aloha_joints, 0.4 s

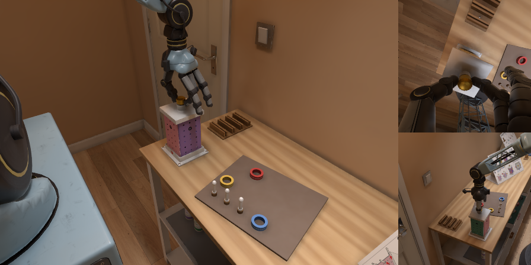R joints -77 54 -54 107 57 51 63, 569 398 1051, 0 1 -100, 35 -94 0, 26, tips 0 -25 175, 30 96 176, 0 24 178, -30 96 176. Torso joints 684. Base. Camera 158 -308 1474, 46 68 -57, 81 -58 -3
[-1.337, 0.943, -0.943, 1.859, 0.999, 0.897, 1.101, 0.17, 0.000, -0.025, 0.175, 0.030, 0.096, 0.176, 0.000, 0.024, 0.178, -0.030, 0.096, 0.176, 0.684, 0.000, 0.000, 0.000]

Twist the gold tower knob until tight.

[-1.400, 1.026, -1.054, 1.861, 1.105, 0.986, 1.747, 0.07, 0.000, -0.024, 0.175, 0.030, 0.096, 0.176, 0.000, 0.019, 0.177, -0.030, 0.096, 0.176, 0.685, 0.000, 0.000, 0.000]
